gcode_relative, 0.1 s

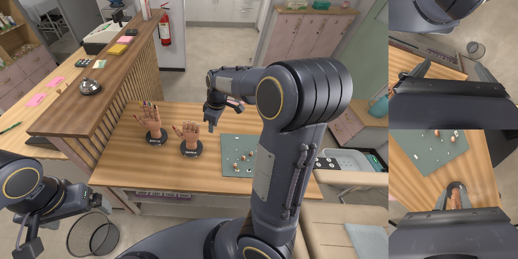R 468 -223 219, 1 0 -100, -73 69 0, 30. L 220 214 292, 0 0 -100, 0 100 0, 110. Camera 46 -21 738, 63 -18 -76, -27 -96 0

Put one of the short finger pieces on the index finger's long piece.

T1 G91 G1 X-16.4 Y-15.1 Z-18.8 A0.1 B0.0 C-8.5 S29.5
